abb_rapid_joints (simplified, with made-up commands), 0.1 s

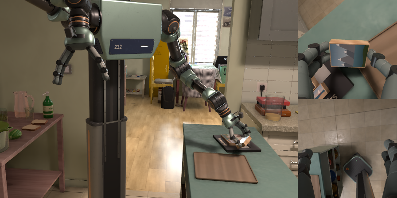R joints -1 114 135 -93 65 4, 418 -373 473, 31 -12 -94, -67 -73 -13, 126, tips 0 -75 146, 12 74 147, -12 74 147. L joints -26 34 99 -1 -45 121, 396 486 94, 52 34 -78, 20 -94 -28, 65, tips 0 44 146, 12 -38 147, -12 -38 147. Torso joints 921. Base. Camera 1240 -736 619, -78 58 -23, 59 80 3
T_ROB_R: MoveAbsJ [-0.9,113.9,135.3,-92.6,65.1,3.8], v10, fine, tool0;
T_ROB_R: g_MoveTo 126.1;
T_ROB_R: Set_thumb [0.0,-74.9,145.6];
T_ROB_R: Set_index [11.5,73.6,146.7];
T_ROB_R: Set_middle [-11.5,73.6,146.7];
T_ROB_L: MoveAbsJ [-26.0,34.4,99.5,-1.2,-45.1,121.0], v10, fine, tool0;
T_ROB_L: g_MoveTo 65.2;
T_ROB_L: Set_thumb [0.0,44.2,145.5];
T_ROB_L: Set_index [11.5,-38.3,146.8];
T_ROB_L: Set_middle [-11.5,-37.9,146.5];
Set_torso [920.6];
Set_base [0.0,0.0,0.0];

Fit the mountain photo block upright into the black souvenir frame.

T_ROB_R: MoveAbsJ [-0.9,113.8,135.3,-92.6,65.3,3.7], v10, fine, tool0;
T_ROB_L: MoveAbsJ [-25.5,40.9,97.3,13.5,-47.4,108.5], v600, fine, tool0;
T_ROB_L: g_MoveTo 50.6;
T_ROB_L: Set_thumb [0.0,32.9,144.7];
T_ROB_L: Set_index [11.5,-29.5,145.8];
T_ROB_L: Set_middle [-11.5,-28.2,145.5];
Set_base [-0.2,0.1,0.0];
